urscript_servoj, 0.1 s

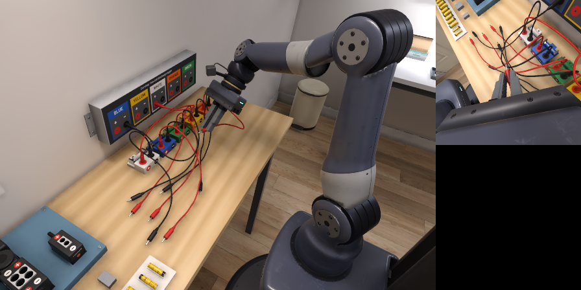R joints 28 22 89 38 79 71, 468 -61 142, 20 57 -79, 95 -33 0, 10. Torso joints 361. Base. Camera 146 486 625, 35 -67 -66, -86 -51 7
servoj([0.4806, 0.3768, 1.5541, 0.6608, 1.3735, 1.2333])
rq_move(231)
set_torso([0.361])
set_base([0.000, 0.000, 0.0000])

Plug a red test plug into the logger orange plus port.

servoj([0.4981, 0.3875, 1.5143, 0.6819, 1.3069, 1.3612])
rq_move(254)
set_base([0.000, 0.000, -0.0001])
